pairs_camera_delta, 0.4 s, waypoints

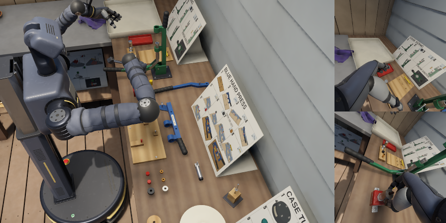R -159 -173 1558, 0 66 75, 21 -73 65, 13, tips 15 27 124, 15 66 125, 7 44 63, -10 42 56, -22 41 51. L -273 -488 1636, 77 54 35, -12 65 -75, 96, tips 15 12 123, 21 -106 124, 4 -106 125, -13 -107 122, -28 -104 102. Base. Camera 1172, 1 -66 -75

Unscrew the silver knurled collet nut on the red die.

R: position x=+1 y=+1 z=+1 rotation rx=+0.3 ry=-25.9 rz=-29.3 grip=-13 thumb thumb_x=+1 thumb_y=+17 thumb_z=-5 index index_x=+3 index_y=-17 index_z=-5 middle middle_x=+0 middle_y=+0 middle_z=+0 ring ring_x=+0 ring_y=+0 ring_z=+0 little little_x=+0 little_y=+0 little_z=+0 | L: position x=+0 y=+0 z=+0 | base forward=+0 left=+0 turn_left=+0.0
